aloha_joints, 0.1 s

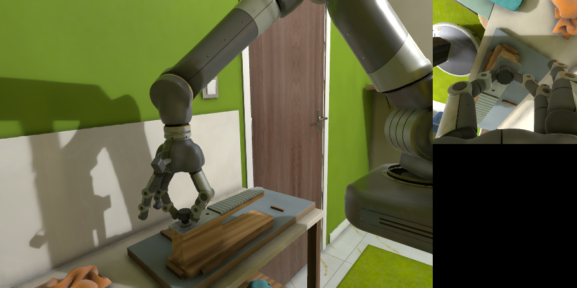R joints -45 26 4 103 -18 59 5, 418 399 164, 0 1 -100, 88 48 0, 29, tips 0 -28 175, 30 95 176, 0 25 177, -30 96 176. Torso joints 717. Camera -69 685 426, 76 -62 -18, -64 -77 -6
[-0.784, 0.452, 0.067, 1.802, -0.307, 1.031, 0.087, 0.19, 0.000, -0.028, 0.175, 0.030, 0.095, 0.176, 0.000, 0.025, 0.177, -0.030, 0.096, 0.176, 0.717]

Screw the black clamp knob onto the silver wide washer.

[-0.873, 0.455, -0.040, 1.801, -0.256, 1.038, 0.490, 0.09, 0.000, -0.008, 0.168, 0.030, 0.095, 0.177, 0.000, -0.005, 0.165, -0.030, 0.095, 0.176, 0.717]
